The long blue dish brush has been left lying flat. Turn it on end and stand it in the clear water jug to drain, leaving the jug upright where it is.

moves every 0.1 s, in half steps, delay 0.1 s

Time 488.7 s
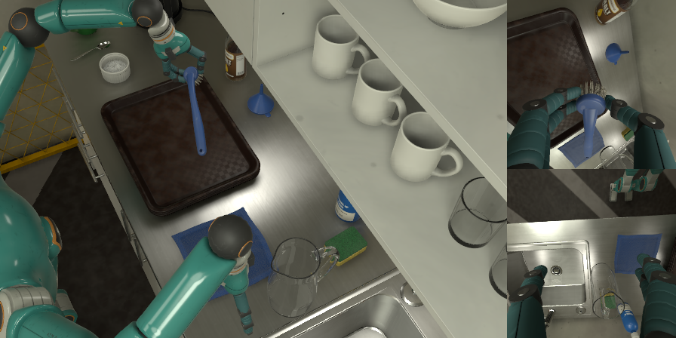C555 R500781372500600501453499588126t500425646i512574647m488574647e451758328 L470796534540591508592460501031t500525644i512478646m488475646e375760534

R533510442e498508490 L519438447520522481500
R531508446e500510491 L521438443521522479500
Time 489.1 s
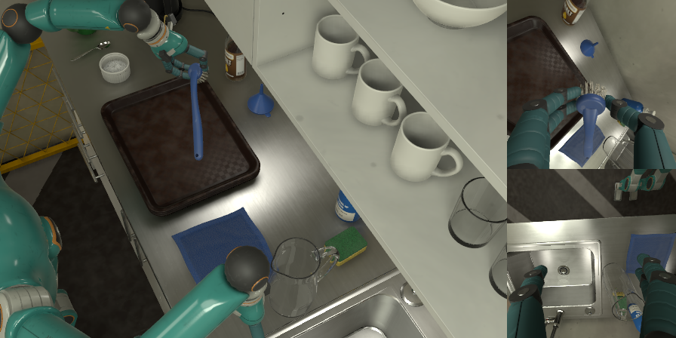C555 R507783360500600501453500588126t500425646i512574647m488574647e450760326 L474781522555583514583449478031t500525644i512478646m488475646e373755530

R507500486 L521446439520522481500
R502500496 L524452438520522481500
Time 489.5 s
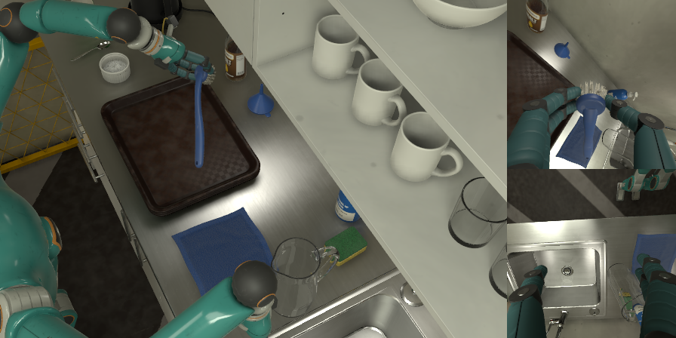C555 R509784355500600500453500588126t500425646i512574647m488574647e450761325 L479769509569571516569443456031t500524644i512478646m488475646e374751526

R500500500 L524458434521522479500
L524460432520522481500
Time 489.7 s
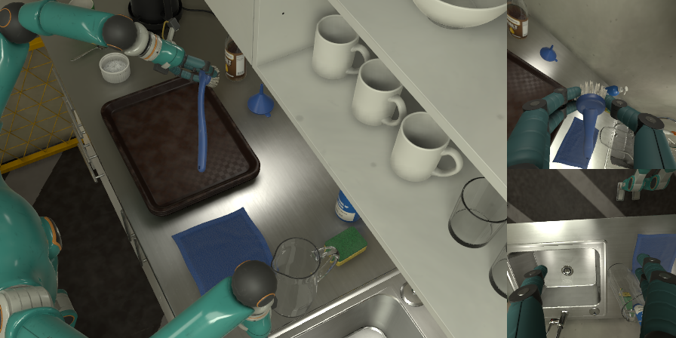C555 R509784355500600500453500588126t500425646i512574647m488574647e450761325 L482764502575564516561442446031t500524644i512478646m488475646e374749524

L525464430520522481500e524498483
L526464428521522479500
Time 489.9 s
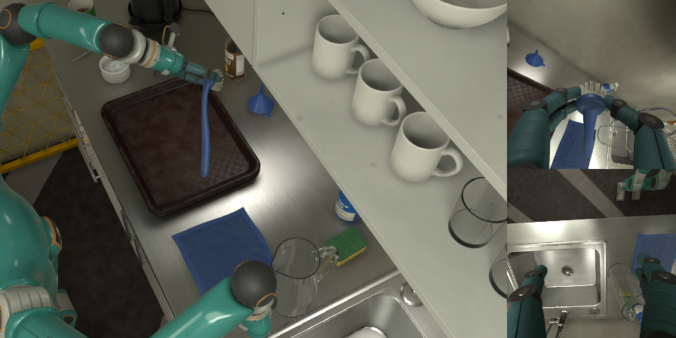C555 R509784355500600500453500588126t500425646i512574647m488574647e450761325 L485760494581557514552442437031t500524644i512478646m488475646e376748522

L527468431520522481500
L528470429520522481500
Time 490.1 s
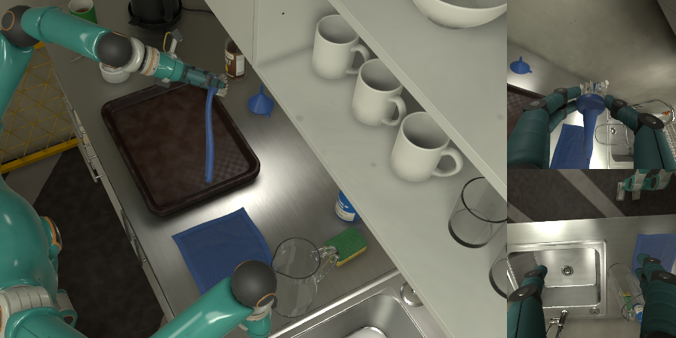C555 R509784355501600500453500588126t500425646i512574647m488574647e450760325 L488755486586550512542444428031t500524644i512478646m488475646e379748520

L528472429519522478500
L527474426519522478500
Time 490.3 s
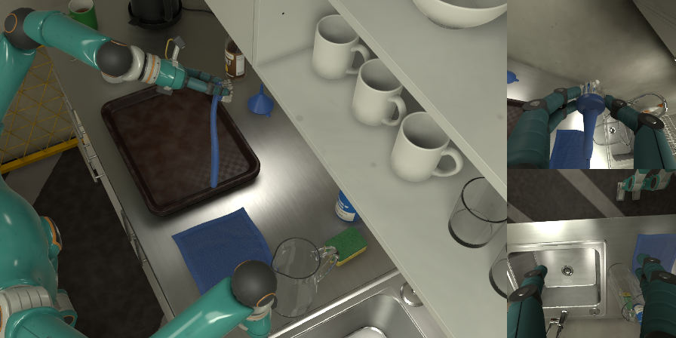C555 R509784355500600500453500588126t500425646i512574647m488574647e450760325 L491752478590543508532448421031t500524644i512478646m488475646e381747517

L528478425521522479500
L530478425521522479500e525496468
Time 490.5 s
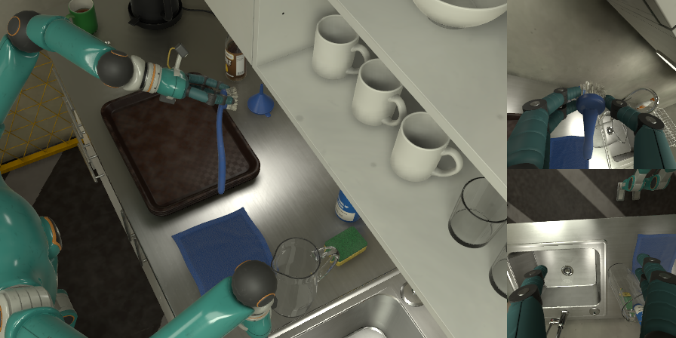C555 R509784355500600500453500588126t500425646i512574647m488574647e450760325 L494749470594535503521452415031t500524644i512478646m488475646e384747514

L530482425520522481500e523496467
L528482425521522479500
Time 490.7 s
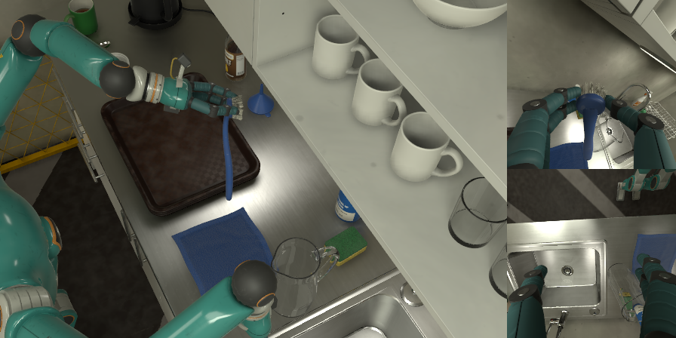C555 R509784355500600500453500588126t500425646i512574647m488574647e450760325 L497746462596528498510458410031t500524644i512478646m488475646e387747511

L528484425521522479500
L530488425521522479500
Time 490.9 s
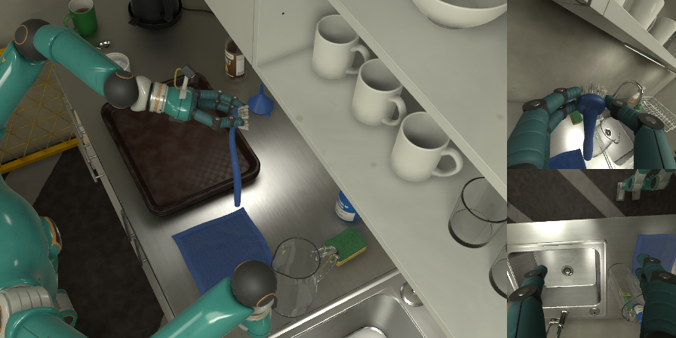C555 R509784355500600500453500588126t500425646i512574647m488574647e450760325 L501744453597521492499466406031t500524644i512478646m488475646e390747507

L532490425521522479500
L532492420520522481500
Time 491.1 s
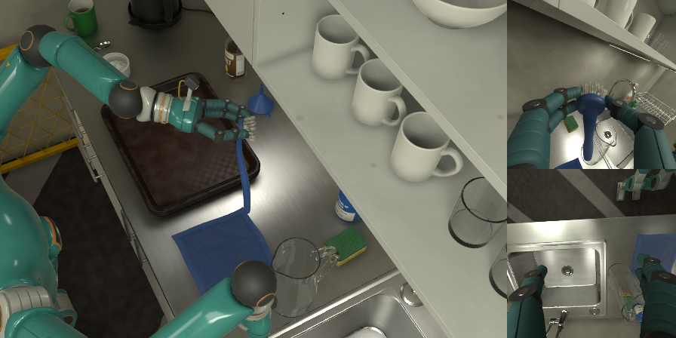C555 R509784355501600500453500588126t500425646i512574647m488574647e450760325 L504742445598514485489474404031t500524644i512478646m488475646e393748503

L531494417520520481500e533510451
L532496416517518484500
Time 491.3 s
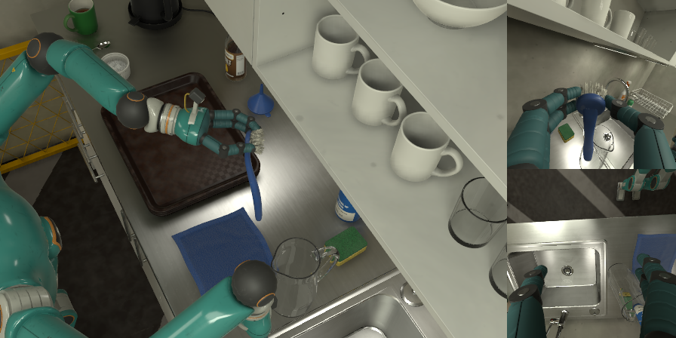C555 R509784355500600500453500588126t500425646i512574647m488574647e450760325 L508741436597509478479483404031t500524644i512478646m488475646e397749499

L531498417513516486500
L527502431509510491500
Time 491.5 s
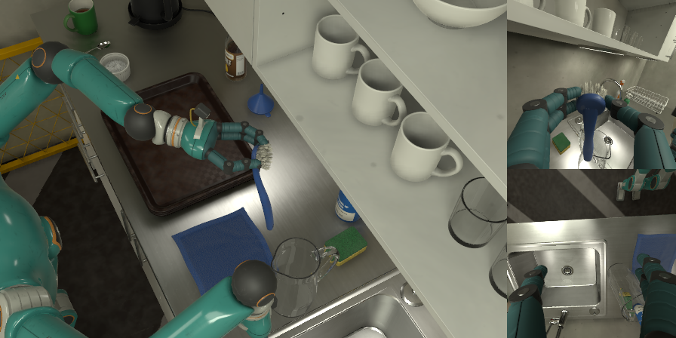C555 R509784355501600500453500588126t500425646i512574647m488574647e450760325 L511741426596504471472491404031t500524644i512478646m488475646e401750492

L523502444505506494500t500469486i500525490m500528489
L515500460
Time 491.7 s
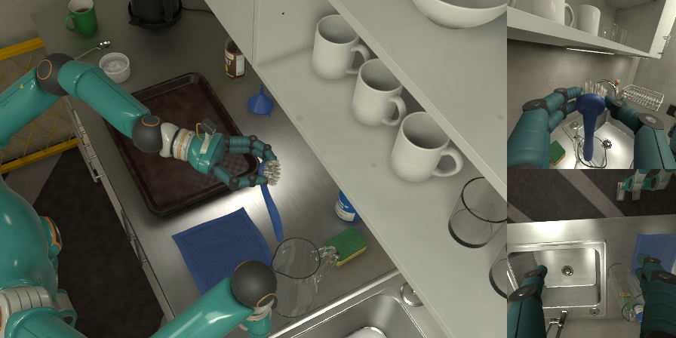C555 R509784355500600500453500588126t500425646i512574647m488574647e450760325 L514741418595502467468496405031t500524644i512478646m488475646e404752486

L510502476501502498500
L503500490
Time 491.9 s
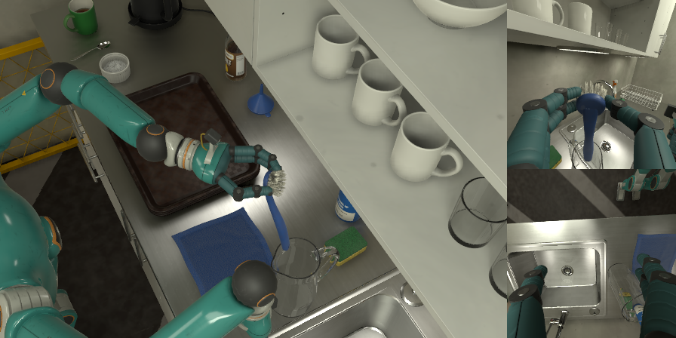C555 R509784355500600500453500588126t500425646i512574647m488574647e450760325 L516741413594501466466498406031t500524644i512478646m488475646e406754481

L501500498
hold
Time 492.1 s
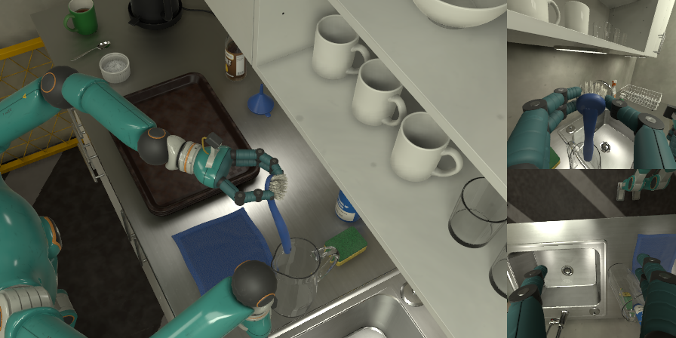C555 R509784355500600500453500588126t500425646i512574647m488574647e450760325 L517741412594501466466498406031t500524644i512478646m488475646e407754480

hold
L506508496
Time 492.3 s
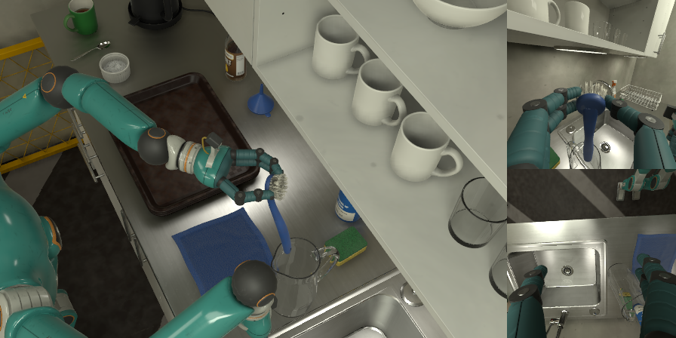C555 R509784355500600500453500588126t500425646i512574647m488574647e450760325 L517741412594501466466498406031t500524644i512478646m488475646e407754480

L514518494503498499500
L522530491505498498500
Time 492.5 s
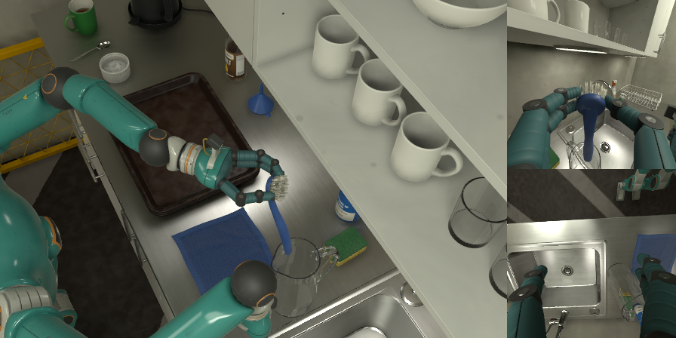C555 R509784355500600500453500588126t500425646i512574647m488574647e450760325 L518742411594501466466498406031t500524644i512478646m488475646e407754480

L525540490
L520558492504500502500e518524491
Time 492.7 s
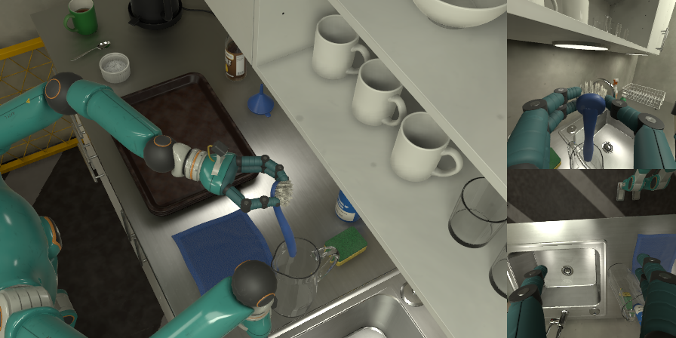C555 R509784355500600500453500588126t500425646i512574647m488574647e450760325 L520746410594501467467501406031t500524644i512478646m488475646e409756478

L513572495502500505500
L512582495503500508500
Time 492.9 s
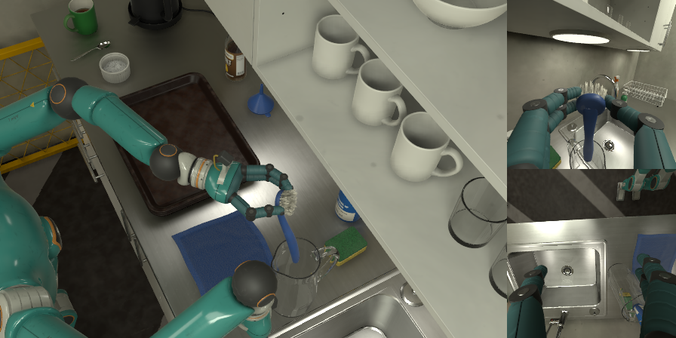C555 R509784355500600500453500588126t500425646i512574647m488574647e450760325 L522753409594503467467501406031t500524644i512478646m488475646e410759477

L514588494503500508500
L513588495503500508500
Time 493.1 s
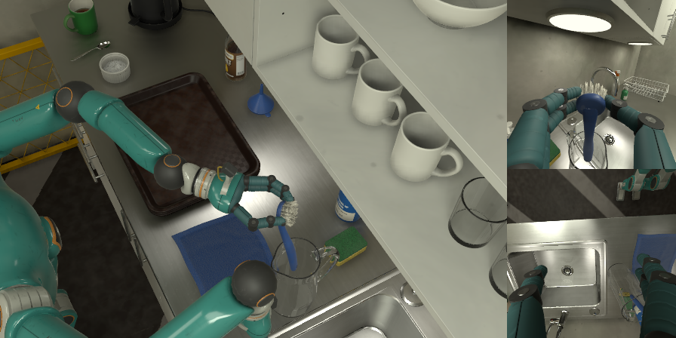C555 R509784355500600500453500588126t500425646i512574647m488574647e450760325 L524762409594506467466501406031t500524644i512478646m488475646e413763478

L512588497503500508500
L512582497504500506500
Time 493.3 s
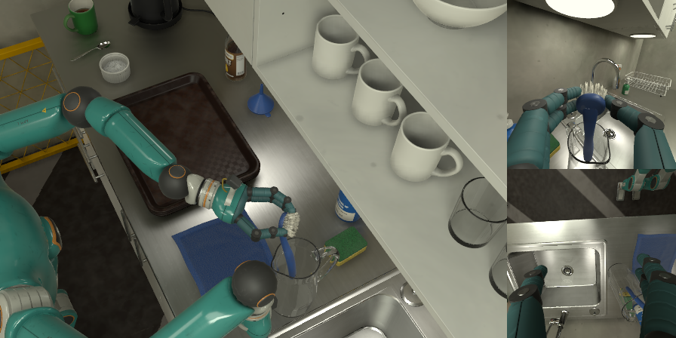C555 R509784355500600500453500588126t500425646i512574647m488574647e450760325 L525772408594509467467501406031t500524644i512478646m488475646e415768478

L510574498502500505500e513534500
L507564499502500505500
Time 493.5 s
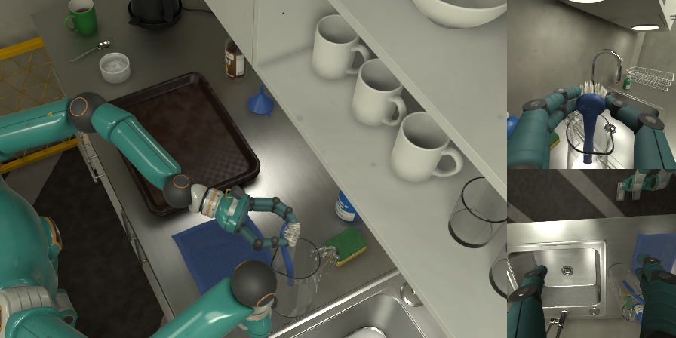C555 R509784355500600500453500588126t500425646i512574647m488574647e450760325 L527781408594511467466501406031t500524644i512478646m488475646e417773478

L504556500
L502544501
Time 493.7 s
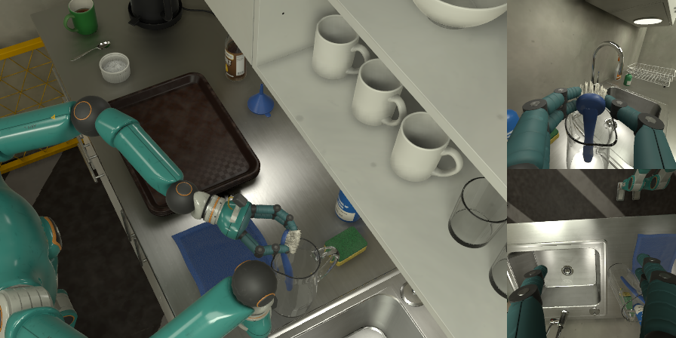C555 R509784355500600500453500588126t500425646i512574647m488574647e450760325 L527788408593513467466501406031t500524644i512478646m488475646e418776478

L500534500
L500524500
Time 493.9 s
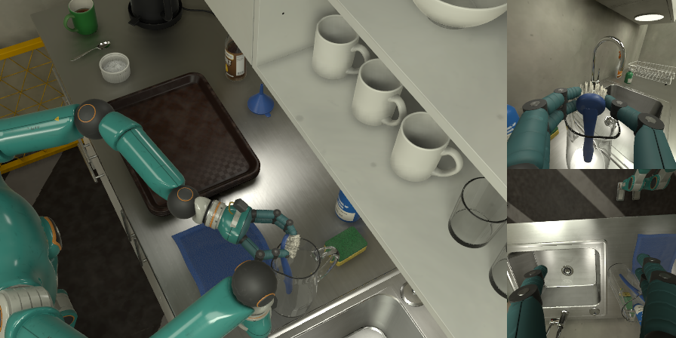C555 R509784355500600500453500588126t500425646i512574647m488574647e450760325 L528793408593513467466501406031t500524644i512478646m488475646e419779479

L500514500
L500506500
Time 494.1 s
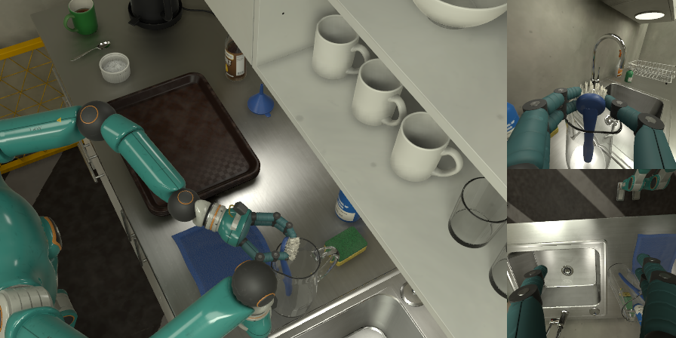C555 R509784355500600500453500588126t500425646i512574647m488574647e450760325 L528795408593513467466501406031t500524644i512478646m488475646e420782480

hold
hold
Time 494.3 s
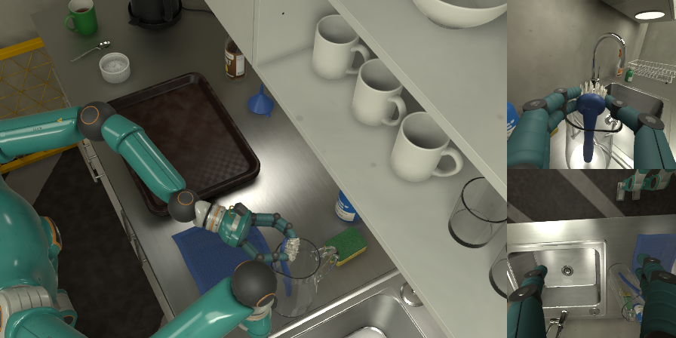C555 R509784355500600500453500588126t500425646i512574647m488574647e450760325 L528795408593513467466501406031t500524644i512478646m488475646e420782480

hold
L500502500
L500504500
L500504500
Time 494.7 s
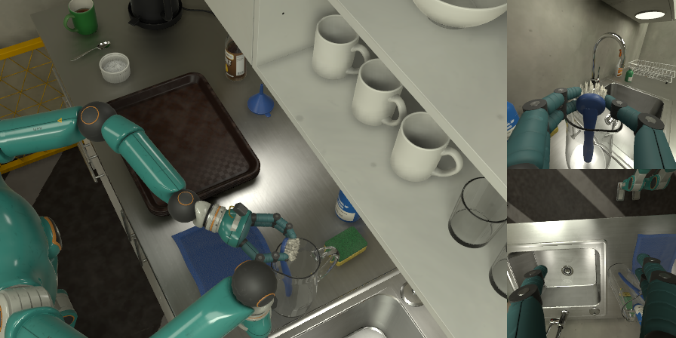C555 R509784355500600500453500588126t500425646i512574647m488574647e450760325 L528796408593513467466501406031t500524644i512478646m488475646e420782480

L500504500
L498504499
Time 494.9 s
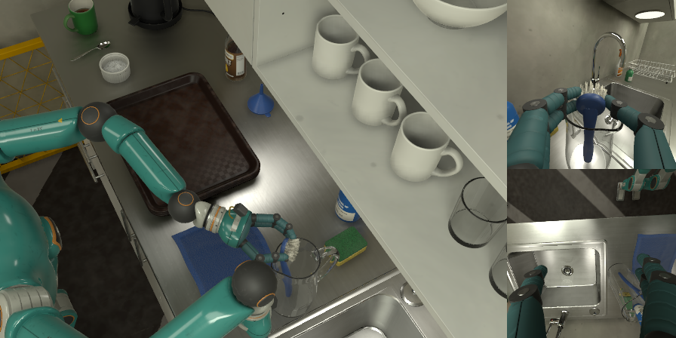C555 R509784355500600500453500588126t500425646i512574647m488574647e450760325 L528796408593513467466501406031t500524644i512478646m488475646e420783480

L498504499
L500504500
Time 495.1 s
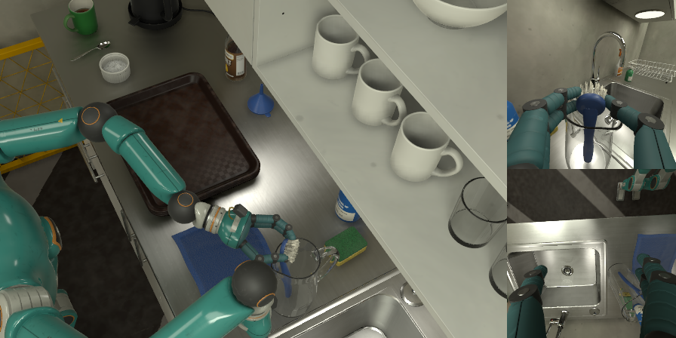C555 R509784355500600500453500588126t500425646i512574647m488574647e450760325 L527797408593513467466501406031t500524644i512478646m488475646e420783480

L502504501t500469487m500529488
L502504501
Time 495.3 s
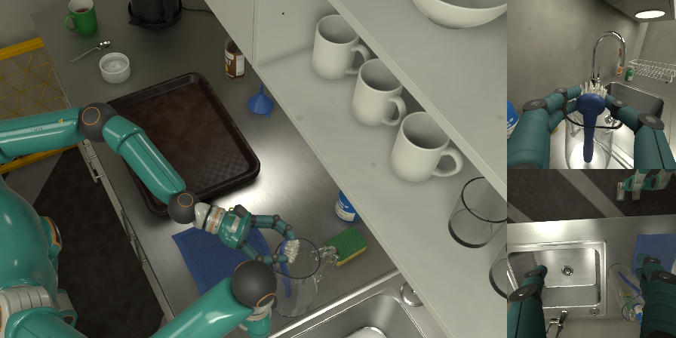C555 R509784355500600500453500588126t500425646i512574647m488574647e450760325 L527797408593513467466501406031t500524644i512478646m488475646e420783480

L500506500
hold
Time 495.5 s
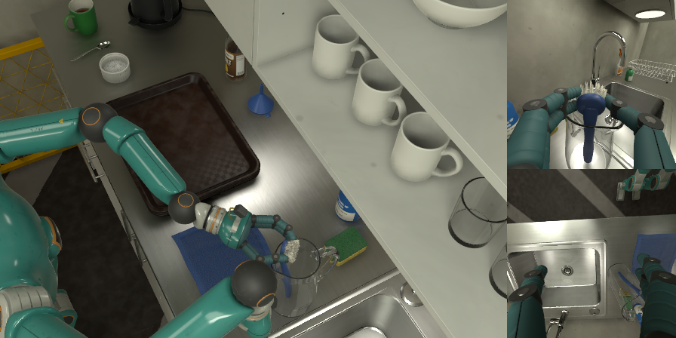C555 R509784355500600500453500588126t500425646i512574647m488574647e450760325 L528797408593513467466501406031t500525645i512478646m488475646e420784480

L500500500
hold
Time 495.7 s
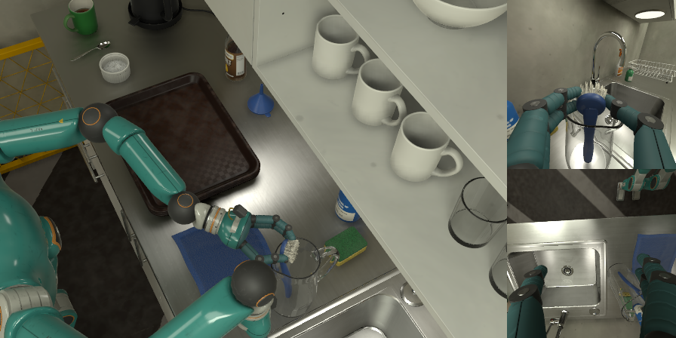C555 R509784355501600500453500588126t500425646i512574647m488574647e450760325 L527797408593513467466501406031t500525645i512478646m488475646e421784480

hold
hold
hold
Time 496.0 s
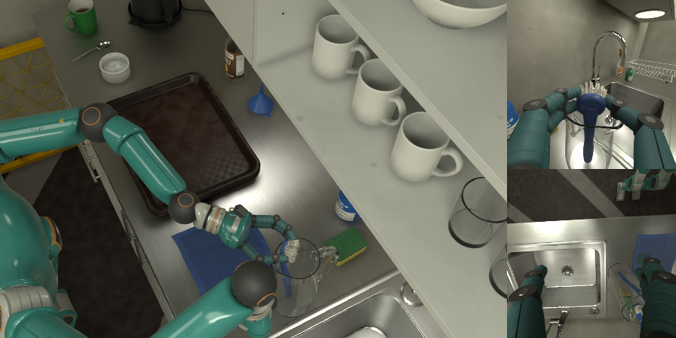C555 R509784355500600500453500588126t500425646i512574647m488574647e450760325 L527797408593513467466501406031t500525645i512478646m488475646e420784480

hold
L500500500t500483495i500513496m500515496
Lt500499500i500501500m500501500
Lt500501500i500498500m500499500
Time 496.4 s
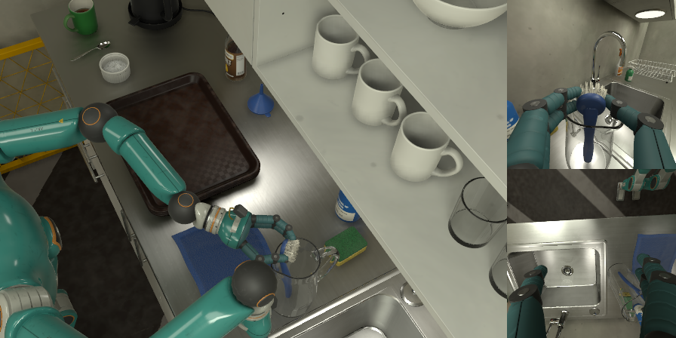C555 R509784355500600500453500588126t500425646i512574647m488574647e450760325 L528797408593513467466501406031t500525645i512478646m488475646e420784480

Lt500502500i500497500m500497500
Lt500503500i500496500m500497500
